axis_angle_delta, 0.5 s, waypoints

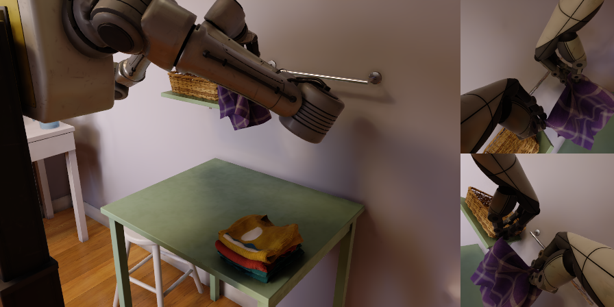R 565 -136 474, 36 0 -93, 87 36 33, 0, tips 16 38 135, 26 53 135, 4 53 136, -11 51 131. L 565 -23 474, 35 0 -94, -88 35 -33, 0, tips 17 -39 134, 26 -52 135, 8 -51 135, -11 -51 131. Base. Camera -352 -831 662, 72 59 -36, 64 -77 0

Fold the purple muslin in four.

right position: 0.0 -0.1 0.0; rotation: -0.44 0.67 0.59 0.1; thumb: 0.4 3.2 -1.4; index: -0.6 -1.7 -0.8; middle: 0.1 -1.1 -0.6; ring: 0.0 0.0 0.0
left position: 0.0 0.0 0.0; rotation: -0.18 -0.36 0.92 0.1; gripper: 0.0; thumb: 0.4 -3.1 -1.4; index: -0.6 1.7 -0.8; middle: -0.3 0.9 -0.6
base: 0.0 0.0 0.0
